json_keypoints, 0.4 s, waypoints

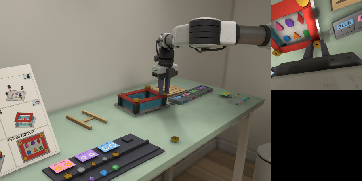R 726 96 75, 0 0 -100, -21 -98 0, 24. Base. Camera -21 1127 499, 63 -71 -32, -74 -67 3
{"arm": {"points": [725.2, 96.2, 195.1, 730.4, 117.7, 75.1, 721.2, 74.2, 75.2]}, "base": [0.0, 0.0, 0.000]}

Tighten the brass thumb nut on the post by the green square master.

{"arm": {"points": [724.9, 95.9, 195.8, 705.0, 117.9, 75.8, 745.7, 74.5, 75.8]}, "base": [0.6, 0.0, 0.000]}
